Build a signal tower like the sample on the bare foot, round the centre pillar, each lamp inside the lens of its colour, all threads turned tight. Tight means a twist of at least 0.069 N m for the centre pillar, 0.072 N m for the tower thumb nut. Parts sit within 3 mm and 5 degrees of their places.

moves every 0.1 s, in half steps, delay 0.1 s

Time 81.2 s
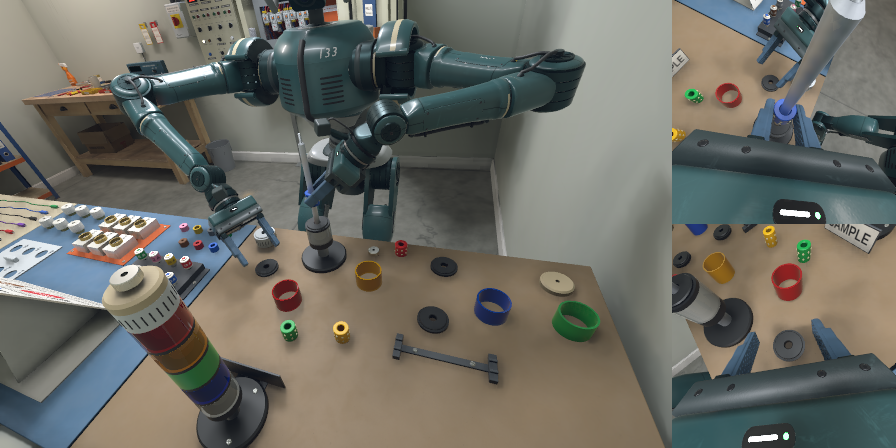C537 R443609376550567445426500433074e370531449 L475584385426567506508500600027e591541393

L502548500e495506497
L502532500e498504499
L500522500500500500519e498506499
hold
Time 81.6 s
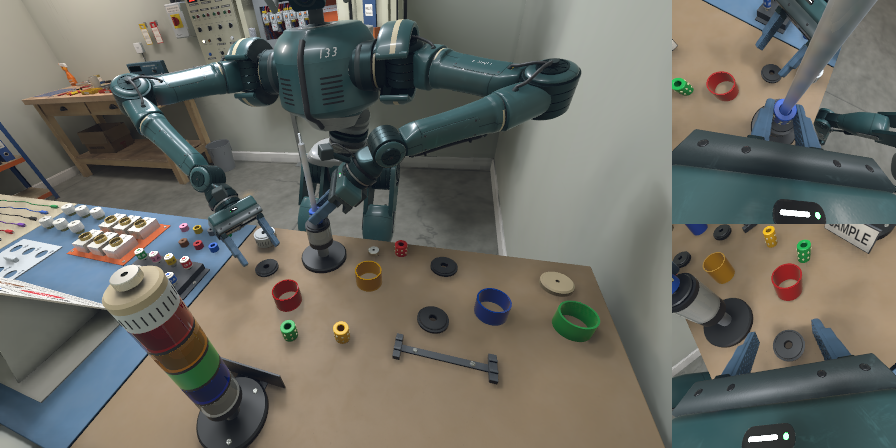C537 R443609376550567445426500433074e370531449 L476592385426567506508500600027e590542393

hold
hold
L502498500
L508492500
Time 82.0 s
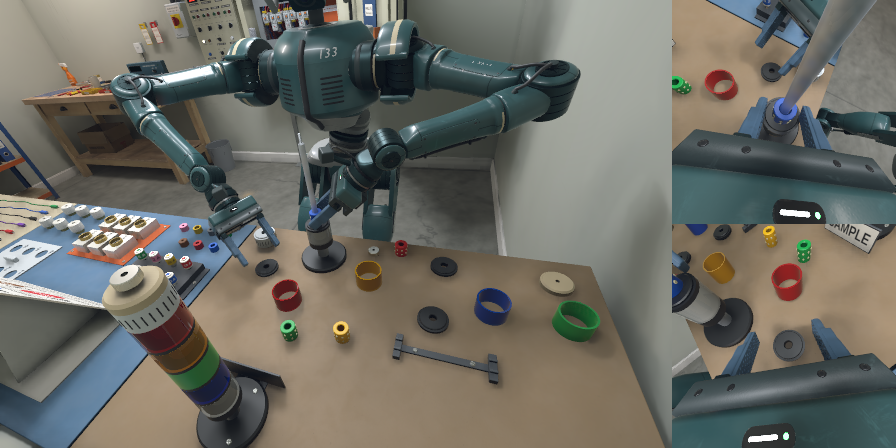C537 R443609376550567445426500433074e370531449 L476593385426567506508500600046e590543393

L516484498
L532470496
L550462494500500500528
L565468480500496500500
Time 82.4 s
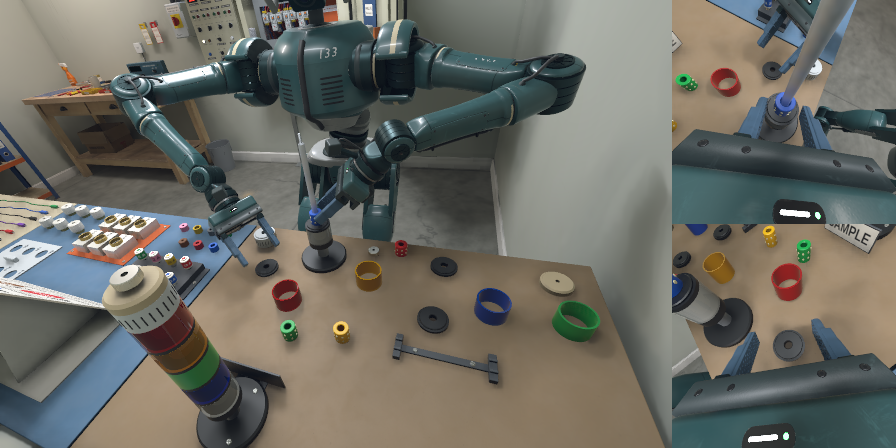C537 R443609376550567445426500433074e370531449 L482587384426567506508500600050e596540398

L576486465500492500500
L581508452500488500500
L583524443500484500500
L584530439500482500500
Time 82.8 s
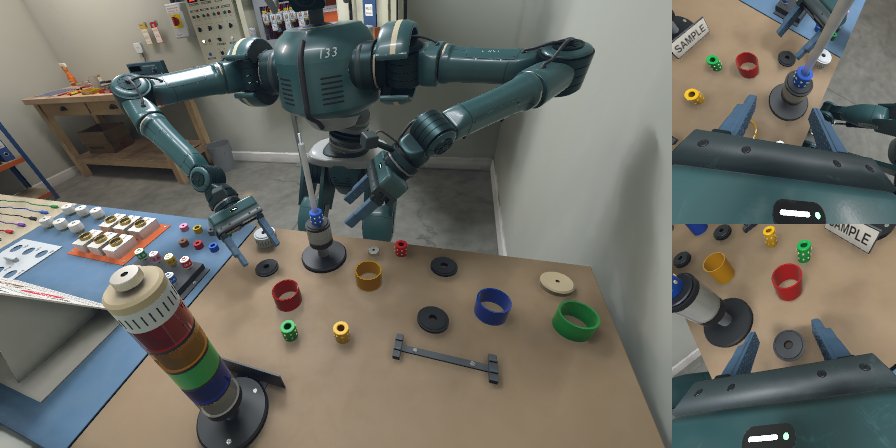C537 R443609376550567445426500433074e370531449 L499587375426567499499500600074e605537411

L584530437500482500500
L584532439500484498500
L582532439500484498500
L582532439500484500500
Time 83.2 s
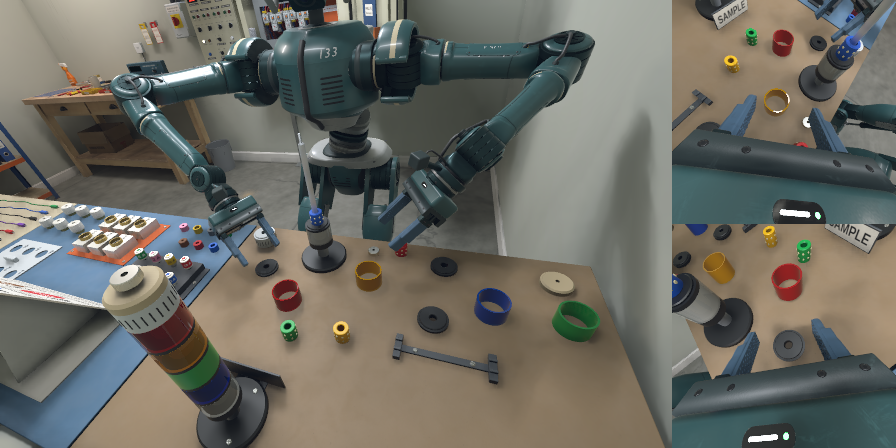C537 R443609376550567445426500433074e370531449 L517594362426567490487500599074e609536418

L584532439500484500500
L584532439500482498500
L584530439500482498500
L582530439500484500500
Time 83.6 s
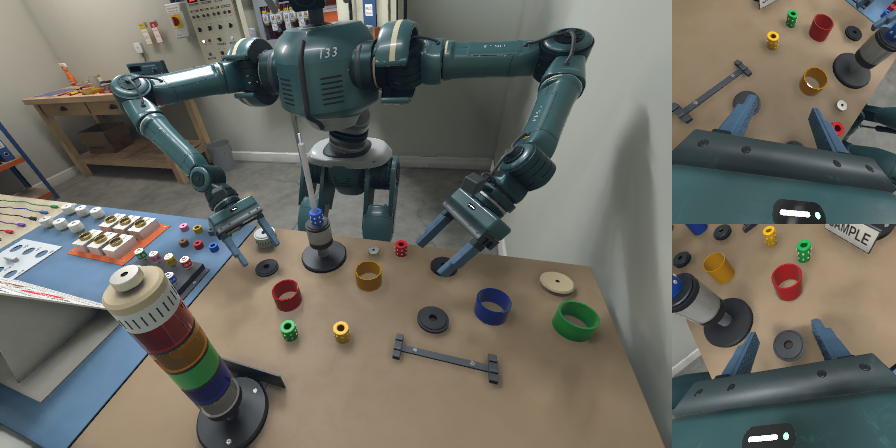C537 R443609376550567445426500433074e370531449 L535600348428567481474500597074e610536419

L581532442500484500500
L572528448500484500500
L561522454500486498500
L543516467500492498500
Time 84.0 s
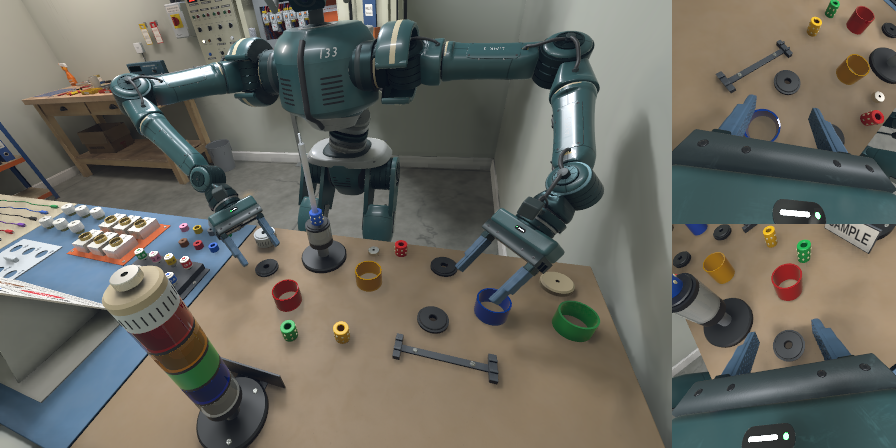C537 R443609376550567445426500433074e370531449 L549606338430567474465499594074e609537417

L526510481500494500500
L513504493
hold
hold
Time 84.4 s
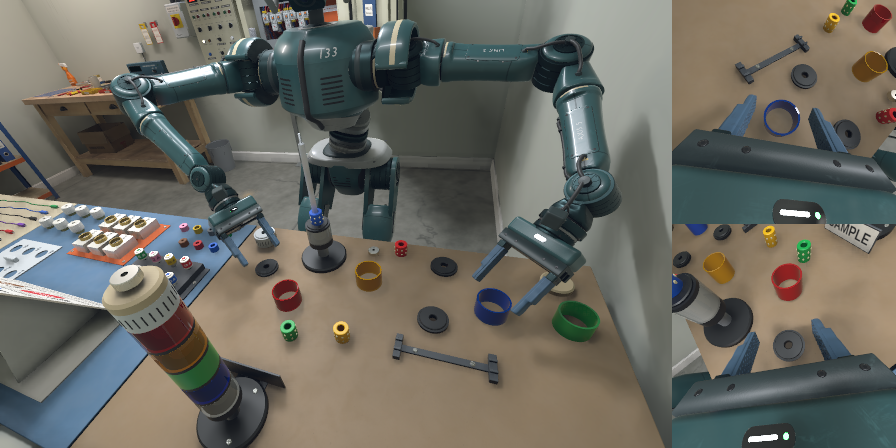C537 R443609376550567445426500433074e370531449 L554608334431567472461499592074e608538416

hold
L500506500
L500512500
L498524500
L499534502
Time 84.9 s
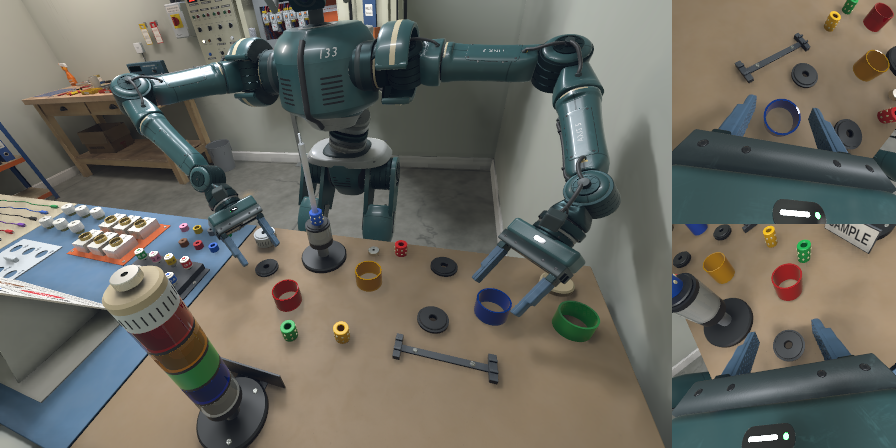C537 R443609376550567445426500433074e370531449 L554609334431567472461499592074e608538415

L499540502
L500536502500500498490
L500528500
L500516500
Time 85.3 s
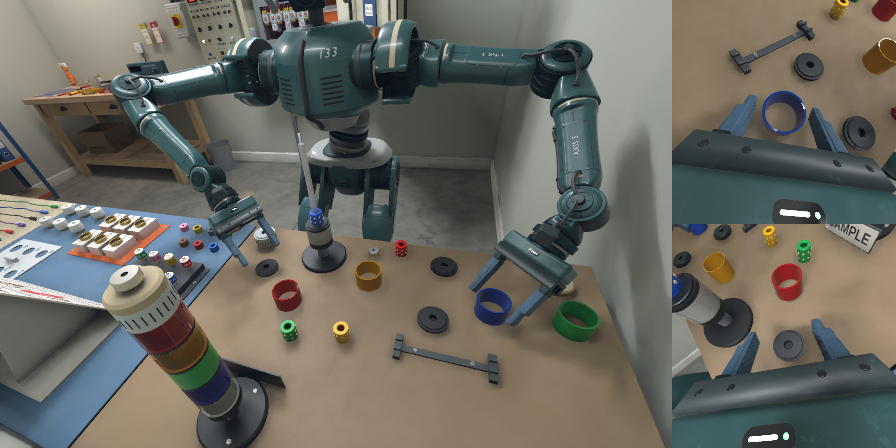C537 R443609376550567445426500433074e370531449 L553617335432567472461500592067e606541413

L500508500
hold
hold
L500500500500500500489
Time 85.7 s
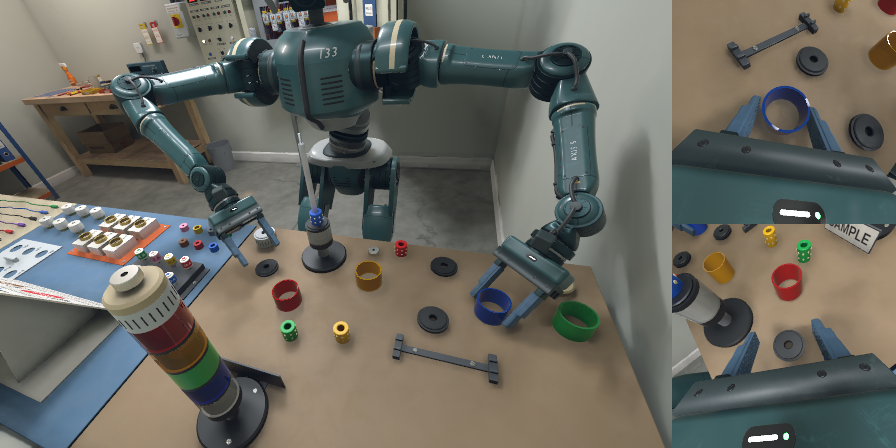C537 R443609376550567445426500433074e370531449 L553619335432567471461500592064e606541412

hold
hold
hold
L500498500
L500488500
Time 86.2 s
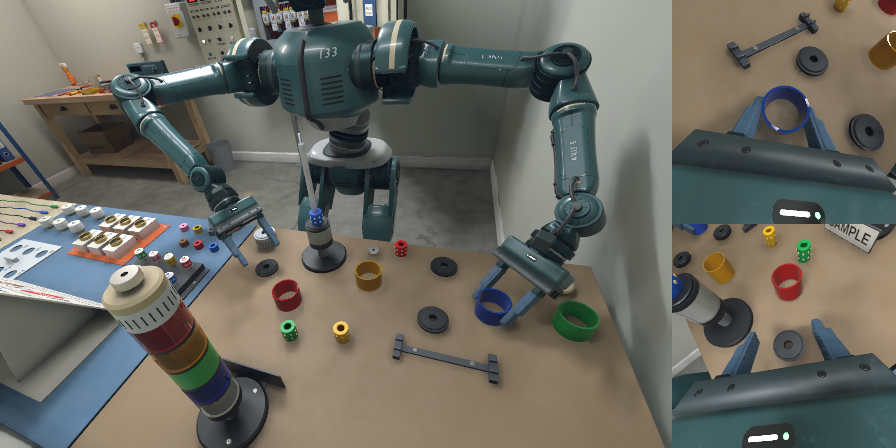C537 R443609376550567445426500433074e370531449 L553619335432567471461500592055e606541412

L498474500
L497450503
L491430506500502502500
L472422521500506502500
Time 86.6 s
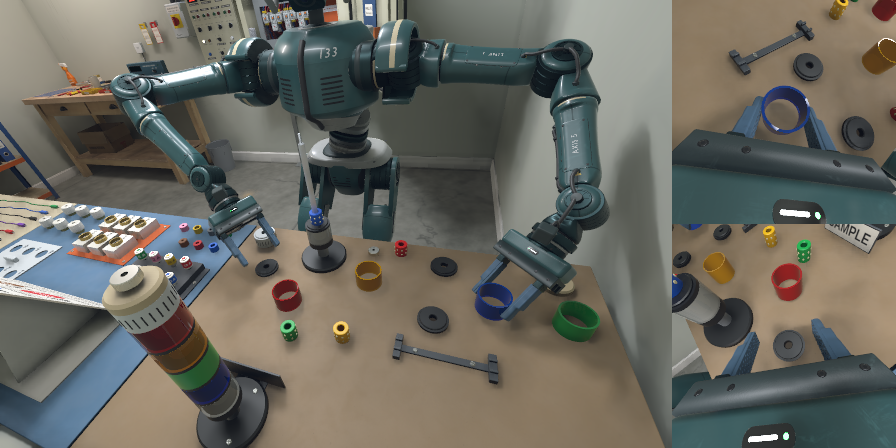C537 R443609376550567445426500433074e370531449 L553611335432567472461500592055e608538416

L451420534500512500500
L439422546500514500500
L434424549500514500500
Re500500498 L432426551500514500500e509498520
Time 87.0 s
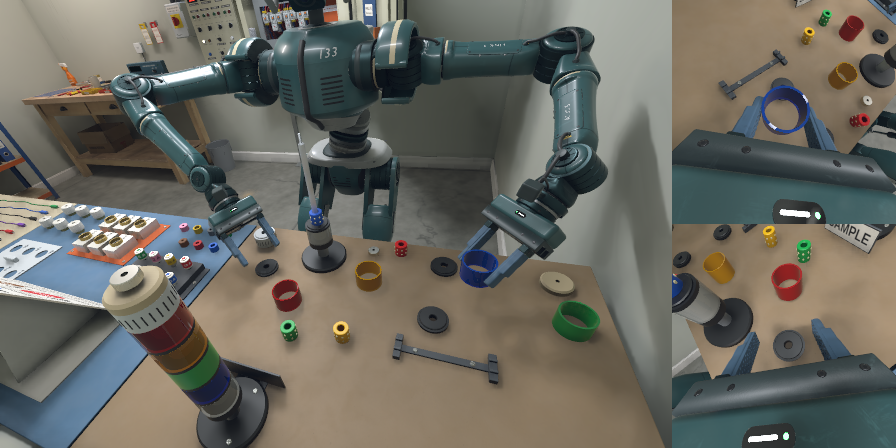C537 R443609376550567445426500433074e370531449 L543594343429567477469500595055e611534422

L430426552500514502500
L430426552500514502500
L432426551500516502500
L432426551500516502500
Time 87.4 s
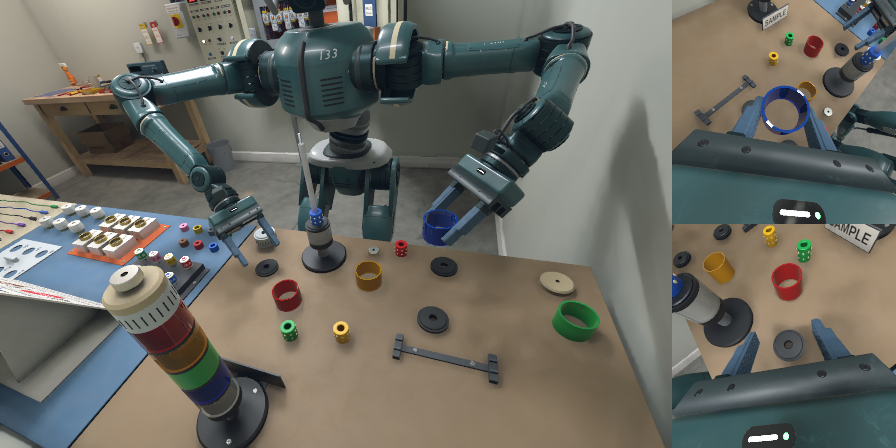C537 R443609376550567445426500433074e370531449 L530580353428567483477500597055e612534424

L432426549500514500500
L430426552500514500500
L432424551500516502500
L432424551500516502500
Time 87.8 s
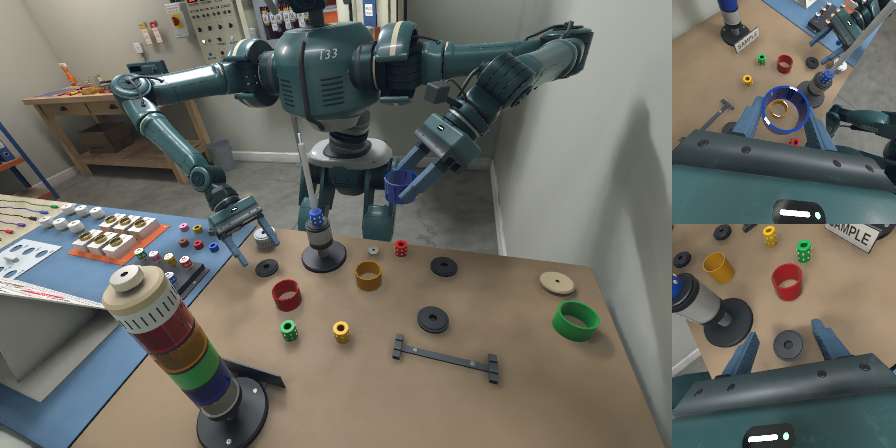C537 R443609376550567445426500433074e370531449 L514562365426567492490500599055e610534419

L432426551500514502500e474494451
Re500500502 L430426552500514500500e468486446
L430426550500514500500e461482441
L429430548502514501500e454480437
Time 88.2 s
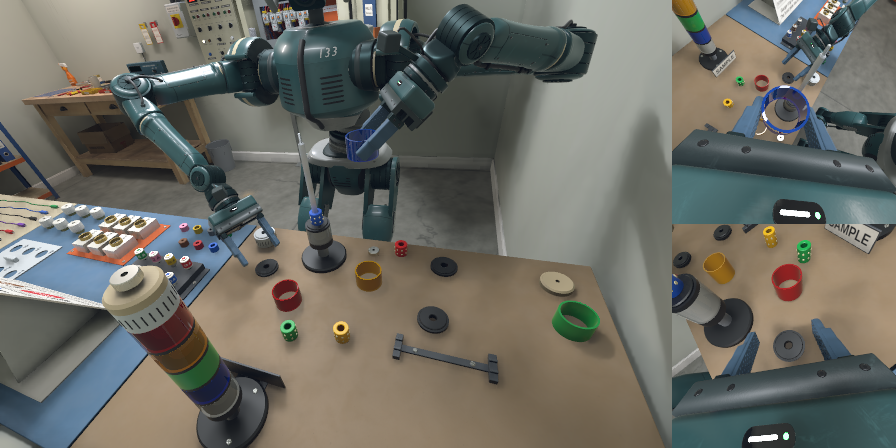C537 R443608376550567445426500433074e370531449 L499546376426567500500501600055e603532407

L424438545502512501500
L411460532500508502500
L406494519
L434546508500502500500
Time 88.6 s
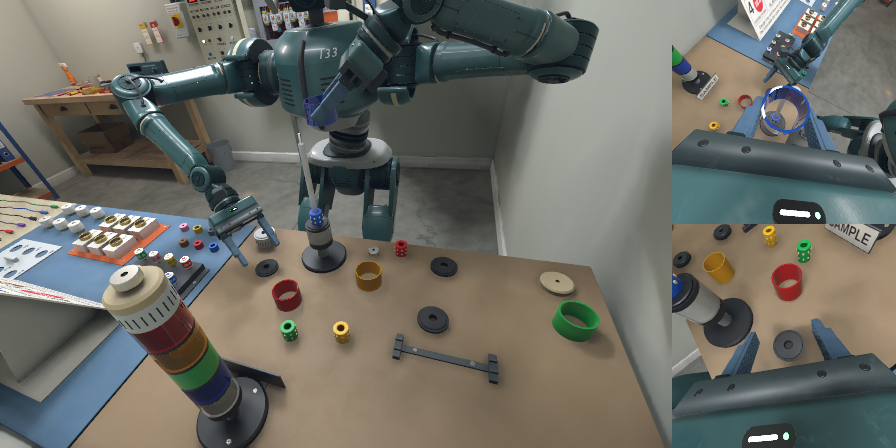C537 R443608376550567445426500433074e370531449 L482536385426567506507500600055e589527392

L472588503
L496608499
L502612500
L502614500
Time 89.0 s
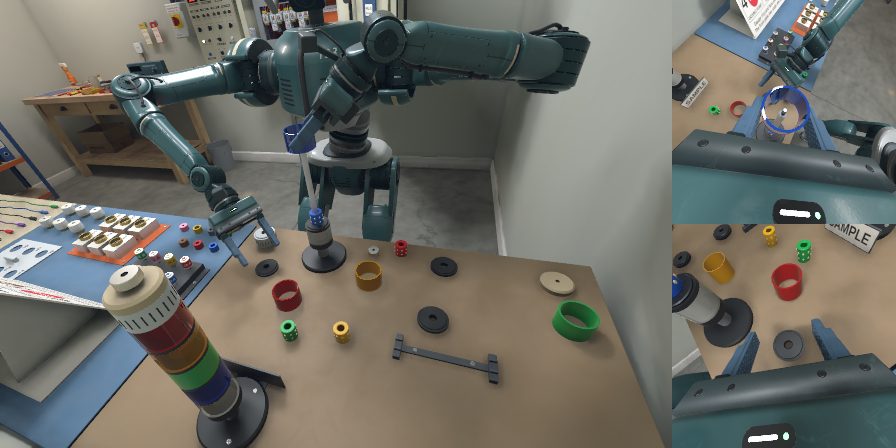C537 R443609376550567445426500433074e370531449 L476551385426567506508500600055e589532391

L502610500e511528510
L502600500e508520506
L502584500e501524504
L500562500e502518501
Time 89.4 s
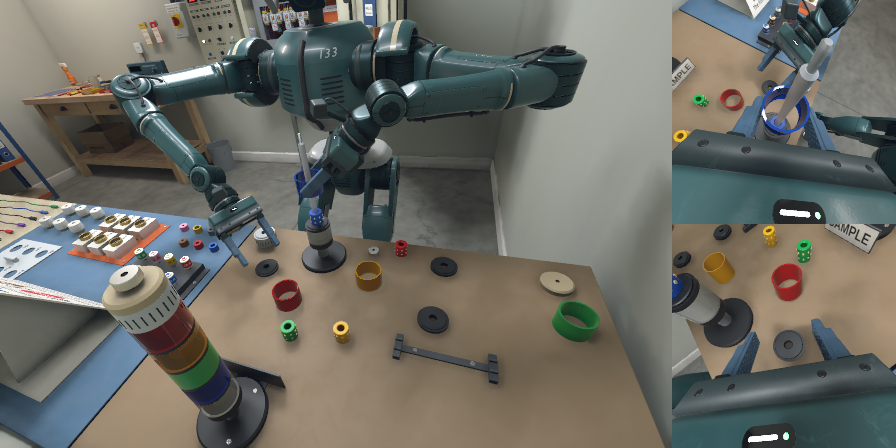C537 R443609376550567445426500433074e370531449 L476576385426567506508500600055e591540394

L500536500e500508500
L500516500e500506500
hold
hold
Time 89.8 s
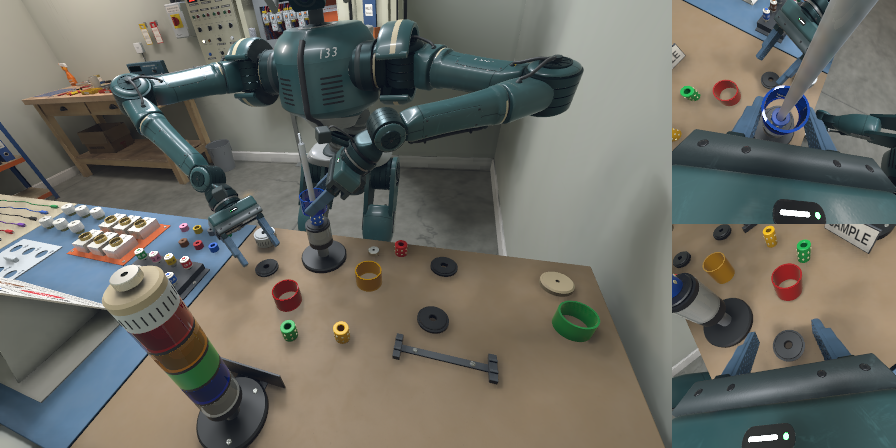C537 R443609376550567445426500433074e370531449 L476583385426567506508500600055e591542394

hold
L500510500
L500524500
L500536500
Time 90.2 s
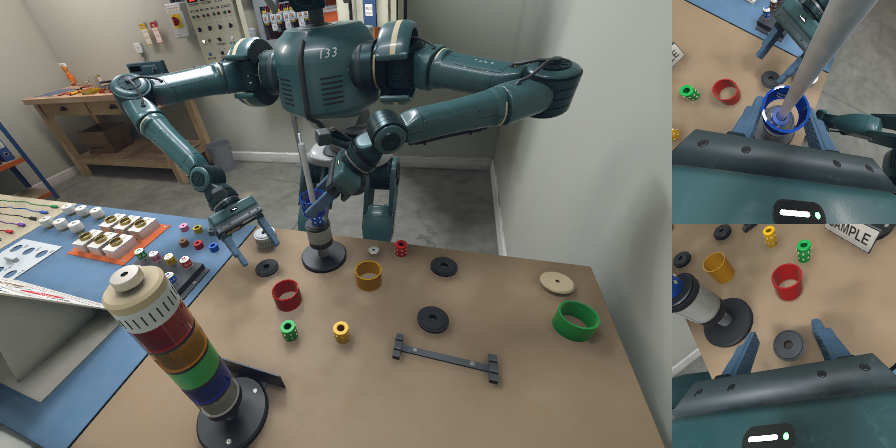C537 R443609376550567445426500433074e370531449 L476586385426567506508500600055e591543393

L500540500
L502534500
L500522500500500500519
L500510500
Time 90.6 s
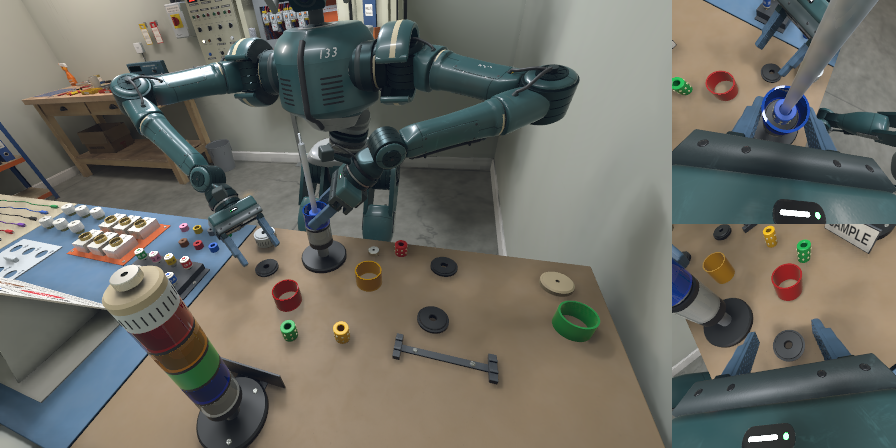C537 R443609376550567445426500433074e370531449 L476593385426567506508500600055e590545393

hold
hold
hold
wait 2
L508492500
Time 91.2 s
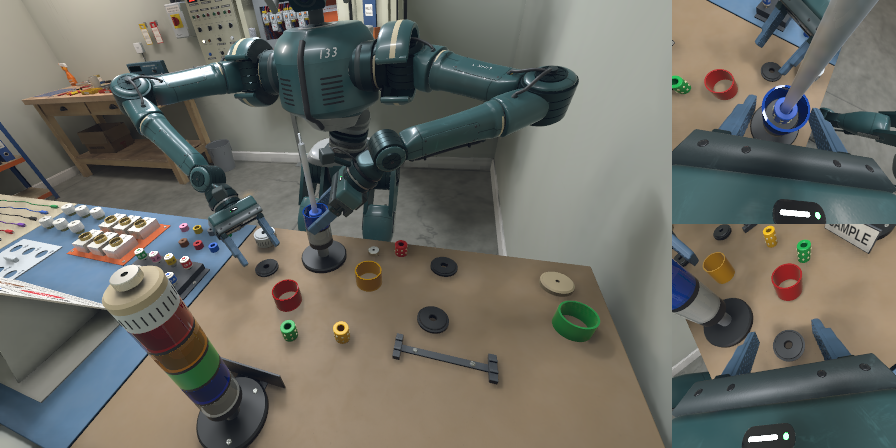C537 R443609376550567445426500433074e370531449 L476593385426567506508500600074e590545393

L518484500
L533470498
L548462495
L567472488500506500500
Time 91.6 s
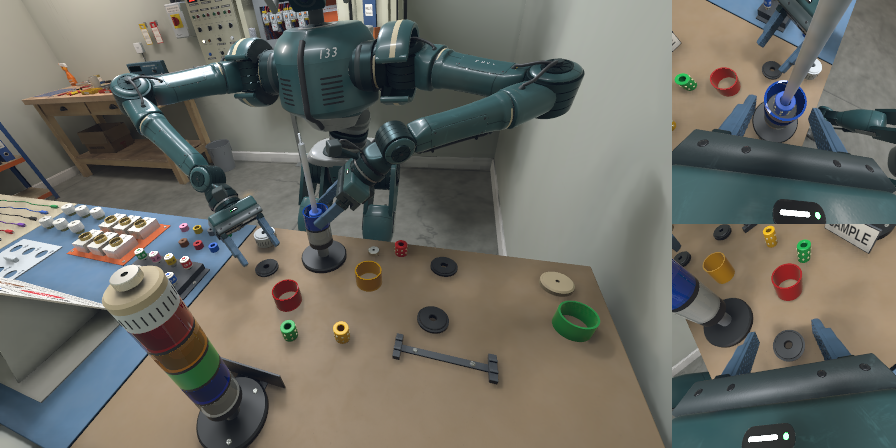C537 R443609376550567445426500433074e370531449 L482587384426567506508500600074e596542399

L582492482500516500500
L589516475500522500500
L590534472500526500500
L590542470500528500500
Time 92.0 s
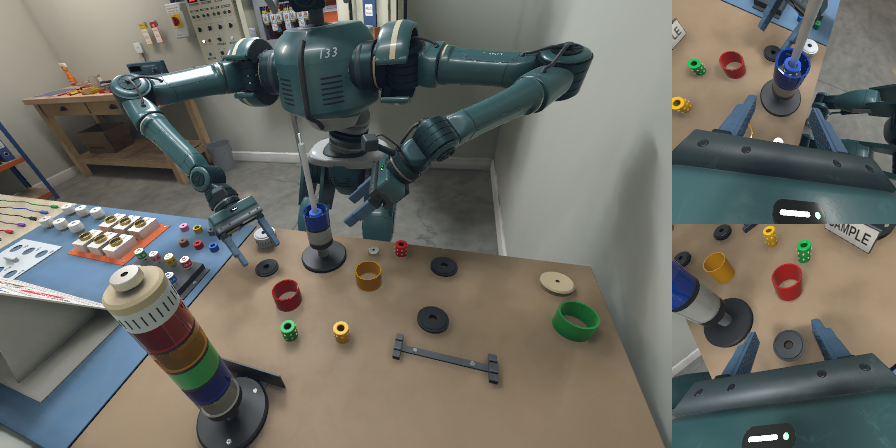C537 R443609376550567445426500433074e370531449 L501589380427567516522500598074e604539409

L591544470500528500500
L592544472500530498500
L592544472500530498500
L591544470498528500500
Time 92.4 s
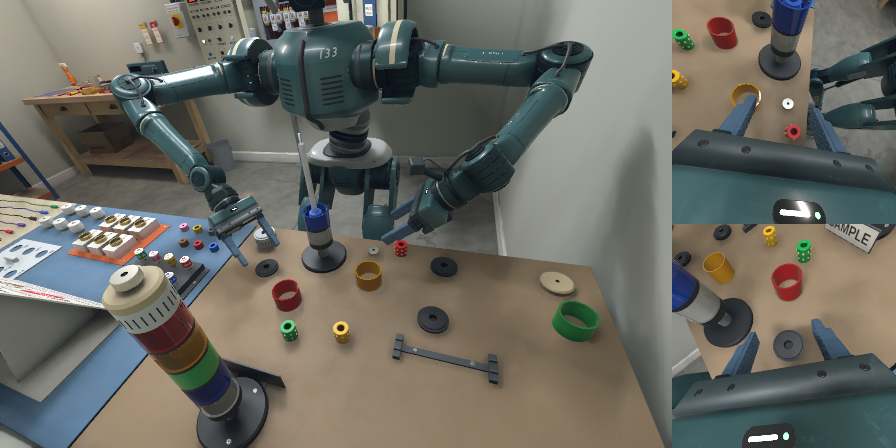C537 R443609376550567445426500433074e370531449 L520599373432567531542500591074e605540410

L590544470500528500500
L580538475500526498500
L567532478500520498500e488506482
L548522484500514498500
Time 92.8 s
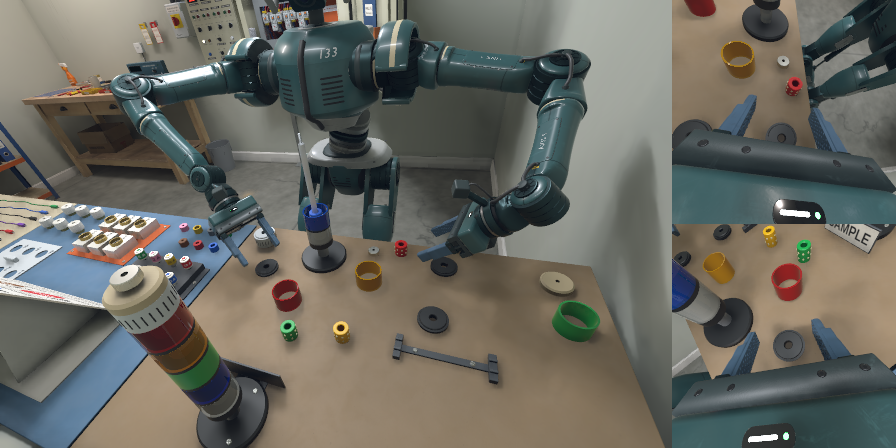C537 R443609376550567445426500433074e370531449 L536606368438566542556500583074e603542408

L528512489500510500500
L514508497
hold
hold
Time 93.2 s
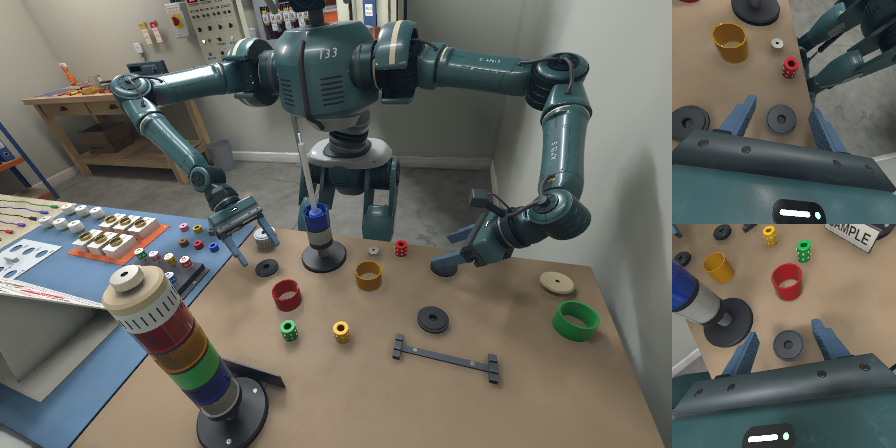C537 R443609376550567445426500433074e370531449 L541609366441566546561500579074e601543405

hold
L500506500
L500512500
L501524504
L501534506
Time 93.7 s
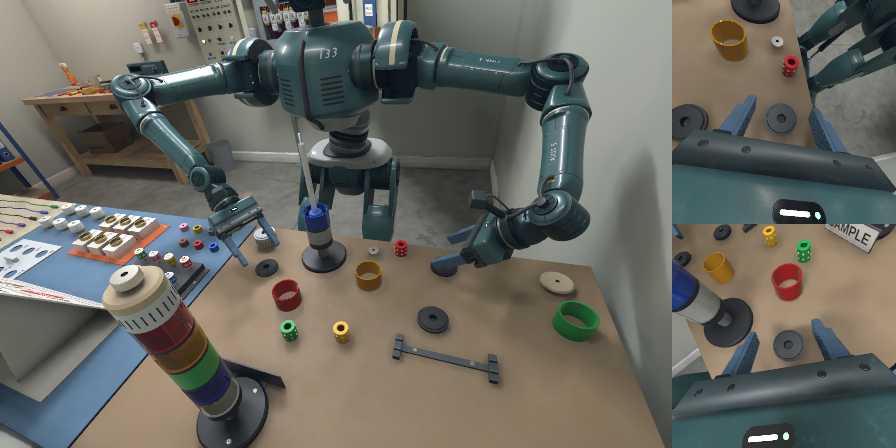C537 R443609376550567445426500433074e370531449 L541610366441566546561500579074e601544405

L501538504
L500536502498500499490
L500528500
L500518500500500500500
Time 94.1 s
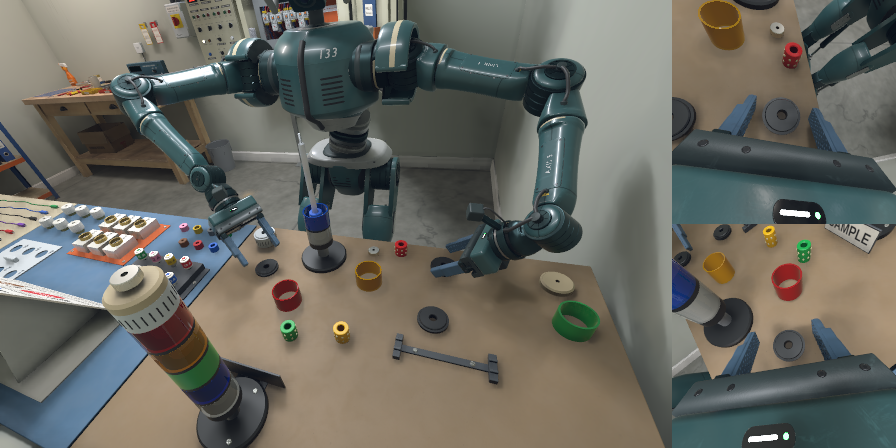C537 R443609376550567445426500433074e370531449 L542618367441567545561500579068e600546404

hold
hold
L500500500
L500500500500500500488
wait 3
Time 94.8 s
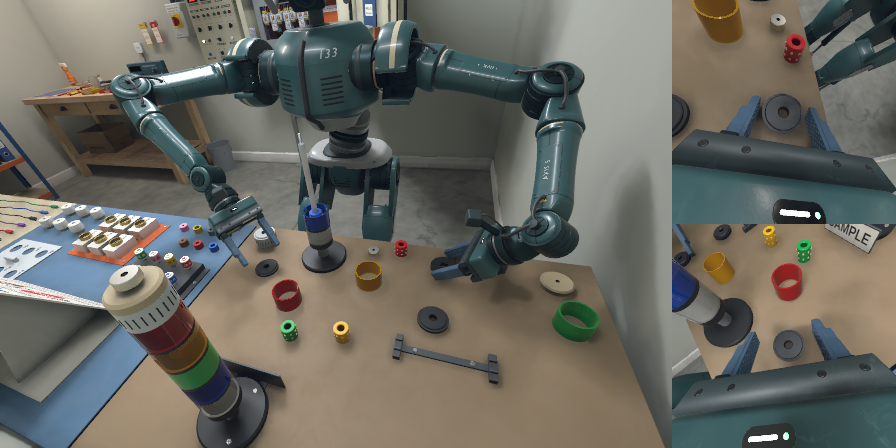C537 R443609376550567445426500433074e370531449 L542620367441567545561500579064e599547403

hold
hold
L500494500
L500484500500500500496
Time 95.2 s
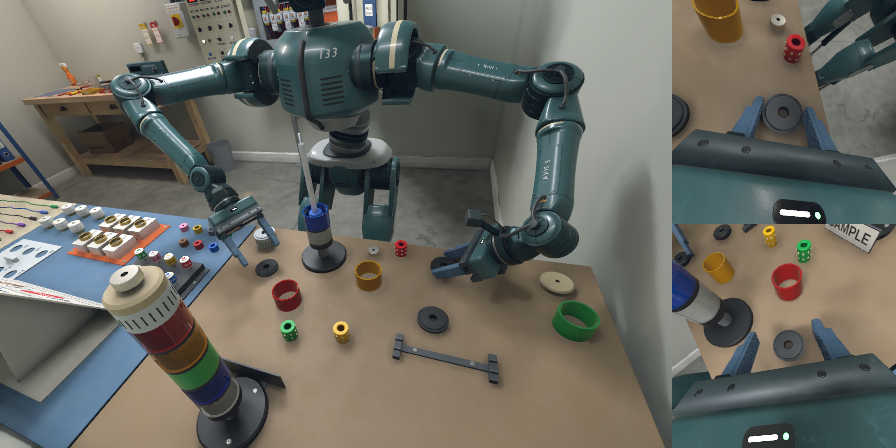C537 R443609376550567445426500433074e370531449 L542620367441567545561500579055e599546403

L498466500
L496446501
L486430503500496500500
L469420509500490500500
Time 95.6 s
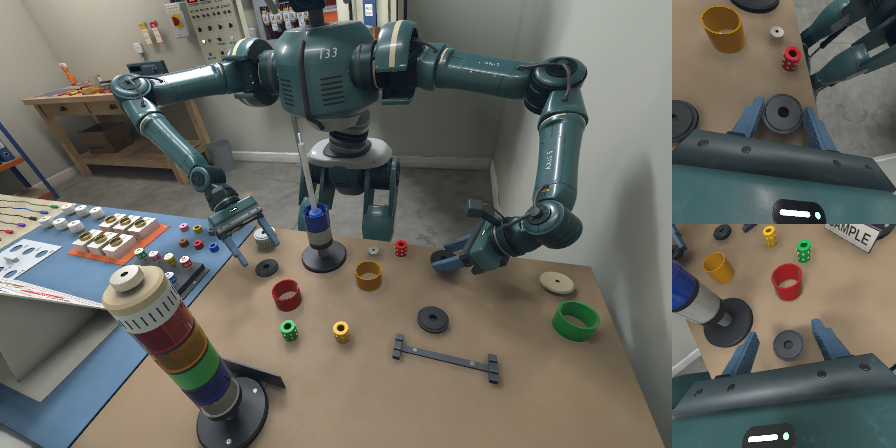C537 R443609376550567445426500433074e370531449 L541611367441567545561500580055e602543406

L454416515500486500500
L443418518500482502500
L437418519500480502500
L437418519500480502500
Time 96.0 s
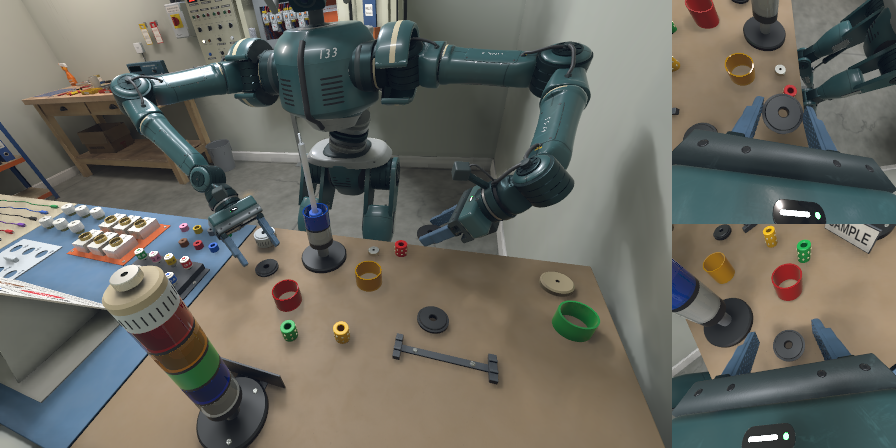C537 R443609376550567445426500433074e370531449 L531593371436567538551500586055e606538412

L437418521500480502500
L437418521502480501500
L437418519502480500500
L437418519500480500500
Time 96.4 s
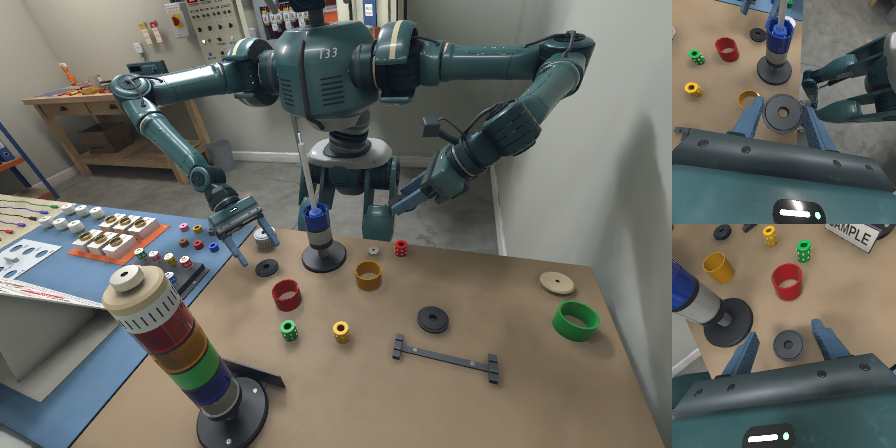C537 R443609376550567445426500433074e370531449 L517576375431567528538500593055e607536414

L437418519500480502500
L437418521500480502500
L437418519500480502500
L437418519500480500500e478486466
